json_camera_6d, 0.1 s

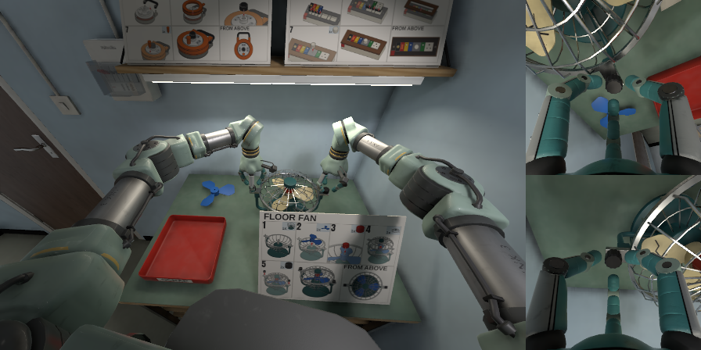R 258 46 701, 0 76 65, -87 -32 37, 37, tips 0 -27 146, 23 13 146, -23 13 146. L -41 38 711, 0 76 66, 1 65 -76, 36, tips 0 27 147, 23 -13 147, -23 -13 147. Base. Head 13 41. Camera 1544, 0 -75 -66
{"right": {"position": [0.258, 0.046, 0.701], "rotation": [-0.489, 0.570, -0.660, -0.872, -0.320, 0.370], "gripper": 0.037, "thumb": [0.000, -0.027, 0.146], "index": [0.023, 0.013, 0.146], "middle": [-0.023, 0.013, 0.146]}, "left": {"position": [-0.041, 0.038, 0.711], "rotation": [1.000, -0.012, 0.008, 0.014, 0.655, -0.756], "gripper": 0.036, "thumb": [0.000, 0.027, 0.147], "index": [0.023, -0.013, 0.147], "middle": [-0.023, -0.013, 0.147]}, "base": [0.000, 0.000, 0.000], "head": [0.223, 0.711]}

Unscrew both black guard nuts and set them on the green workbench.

{"right": {"position": [0.258, 0.054, 0.708], "rotation": [-0.489, 0.571, -0.659, -0.872, -0.320, 0.370], "gripper": 0.028, "thumb": [0.000, -0.022, 0.146], "index": [0.019, 0.011, 0.146], "middle": [-0.019, 0.011, 0.146]}, "left": {"position": [-0.041, 0.046, 0.718], "rotation": [1.000, -0.012, 0.008, 0.013, 0.656, -0.755], "gripper": 0.027, "thumb": [0.000, 0.022, 0.147], "index": [0.018, -0.011, 0.147], "middle": [-0.018, -0.011, 0.147]}, "base": [0.000, 0.000, 0.000], "head": [0.221, 0.710]}
